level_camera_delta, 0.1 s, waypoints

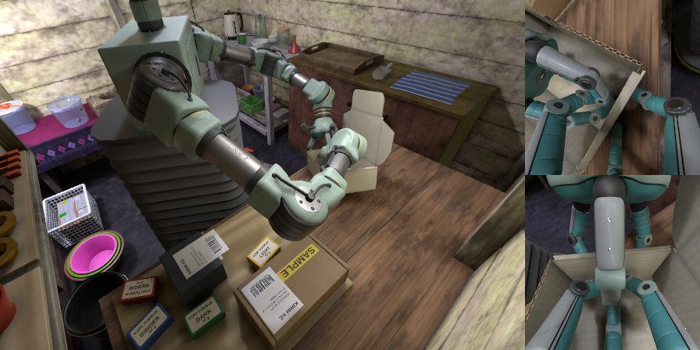R 196 582 675, -1 77 64, 88 31 -36, 0, tips 0 -2 145, 5 6 146, -5 6 147. L 193 582 687, 3 71 -70, -88 35 33, 59, tips 0 39 147, 26 -16 146, -40 -15 147. Base. Camera 1435, -4 68 73, 100 6 0

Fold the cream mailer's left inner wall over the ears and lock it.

R498510504500499501536t500522484i471480473m531479472 L500494495499500500485t500496499i500501500m510497499 B500500500
